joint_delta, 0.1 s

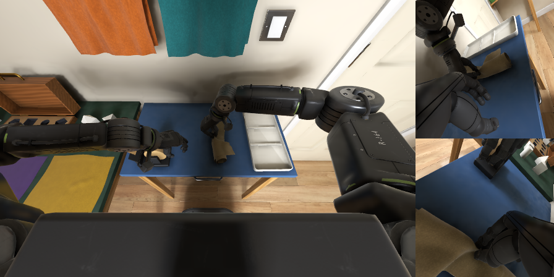R joints 81 28 -98 101 84 -61 -15, 449 -21 836, 0 -31 -95, 4 95 -31, 0, tips 12 29 105, 20 39 105, 5 40 105, -9 36 47, -18 35 42. L joints 80 65 -100 144 53 -50 34, 344 110 887, 0 0 -100, -57 82 0, 30, tips 13 -18 104, 20 -61 105, 5 -60 105, -9 -34 55, -18 -32 50. Torso joints 681. Base. Head 0 58. Camera 122 1 1336, 53 0 -85, 0 -100 0

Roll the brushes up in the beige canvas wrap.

R501501500501501499500500t504527488i496489495m499489493r500500500l500500500 L500500500500500500500499t500500500i500500500m500500500r500500500l500500500 B500500500
